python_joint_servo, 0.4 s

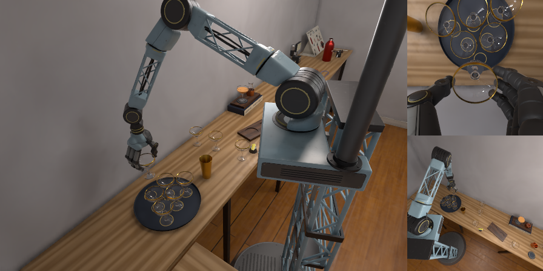R joints 19 59 19 98 -35 29 -40, 729 -55 241, -1 0 -100, 47 88 -1, 87, tips 0 -57 176, 30 47 178, 0 53 178, -30 44 178. Torso joints 924. Camera 172 817 1072, 22 -79 -58, -97 -24 -5
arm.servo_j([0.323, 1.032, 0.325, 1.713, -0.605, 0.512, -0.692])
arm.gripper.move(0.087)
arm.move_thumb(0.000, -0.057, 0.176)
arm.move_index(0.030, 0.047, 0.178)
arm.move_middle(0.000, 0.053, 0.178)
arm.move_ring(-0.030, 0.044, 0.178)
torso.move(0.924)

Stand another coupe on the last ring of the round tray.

arm.servo_j([0.267, 1.181, 0.297, 1.615, -0.664, 0.453, -0.662])
arm.gripper.move(0.072)
arm.move_thumb(0.000, -0.047, 0.176)
arm.move_index(0.030, 0.042, 0.177)
arm.move_middle(0.000, 0.043, 0.177)
arm.move_ring(-0.030, 0.043, 0.177)
torso.move(0.923)
